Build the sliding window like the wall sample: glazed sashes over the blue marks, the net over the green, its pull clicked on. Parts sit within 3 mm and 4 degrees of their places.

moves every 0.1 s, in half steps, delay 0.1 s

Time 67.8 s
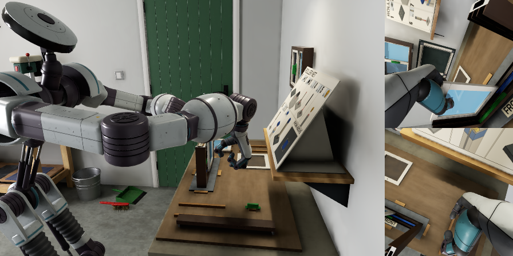C516 R529611512437571531571569486021t524529633i525587635m508554593e457552423 L519610597521576562403508523001t521454653i530433654m506433654e430584671

Li500499500m500499500
Lt500504500i500495500m500494500
Lt500510500i500488500m500488500
Lt500513501i500486501m500486501
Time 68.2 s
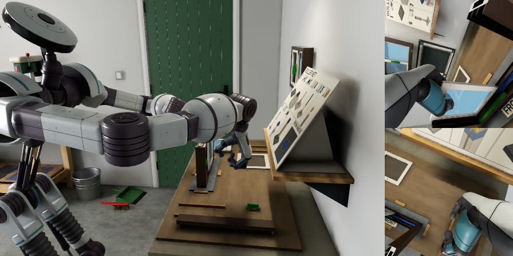C516 R529611513437571531571569486021t524529633i525587635m508554593e457552423 L519610597521576562403508523006t521456652i530430654m506429653e430584671

Lt500509501m500491501
Lt500504501m500496501
hold
hold
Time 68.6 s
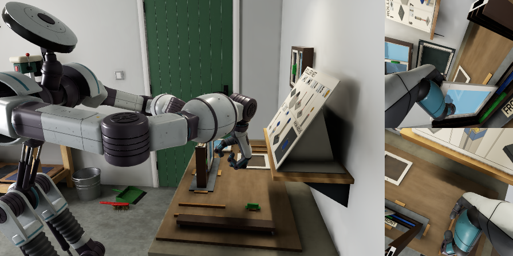C516 R529611512437571531571569486021t524529633i525587635m508554593e457552423 L519610597521576562403508523029t521467653i530418655m505418654e430584671

hold
L497490492
L495478482
L492470475
L492468471
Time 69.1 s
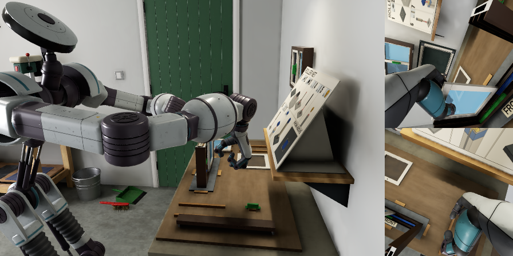C516 R529611513437571531571569486021t524529633i525587635m508554593e457552424 L518607595521576562403508523029t521467653i530418655m505418654e432585669

L490464469
L490462469
L490468475
L493478481
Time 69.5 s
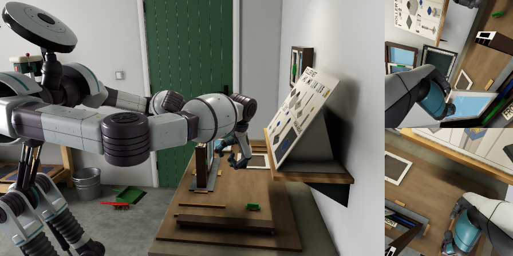C516 R529611512437571531571569486021t524529633i525587635m508554593e457552424 L516599588521576562403508523029t521467653i530418655m505418654e438586664

L496488488
L499496496
hold
hold
